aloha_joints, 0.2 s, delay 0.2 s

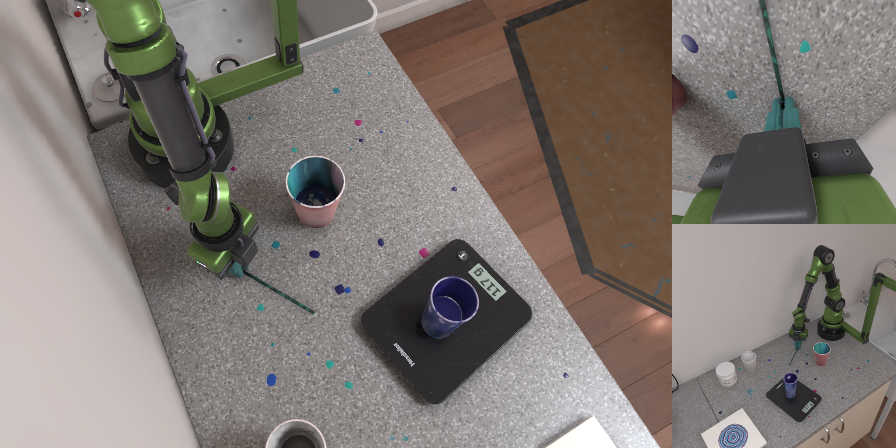R joints 3 14 1 145 -1 21 -44, 247 -2 14, 5 3 -100, 55 -84 0, 5. Camera 580 -15 829, -37 21 -91, 44 90 2
[0.058, 0.238, 0.026, 2.537, -0.025, 0.371, -0.773, 0.05]

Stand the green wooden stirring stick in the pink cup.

[0.057, 0.209, 0.024, 2.536, -0.037, 0.406, -0.779, 0.07]
